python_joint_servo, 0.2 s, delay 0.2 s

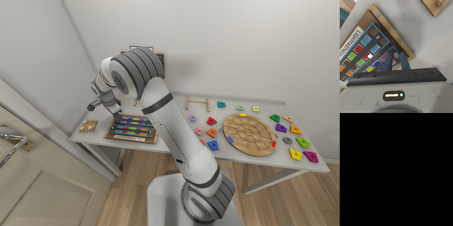R joints -39 37 91 0 52 91, 515 374 862, 1 0 -100, 78 62 1, 21. Torso joints 415. Base. Camera 1 138 1444, 65 -10 -75, -15 -99 0
arm.servo_j([-0.688, 0.647, 1.582, -0.002, 0.904, 1.586])
arm.gripper.move(0.021)
torso.move(0.415)
base.move(0.000, 0.000, 0.000)

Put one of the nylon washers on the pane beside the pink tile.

arm.servo_j([-0.688, 0.635, 1.573, -0.001, 0.925, 1.578])
arm.gripper.move(0.032)
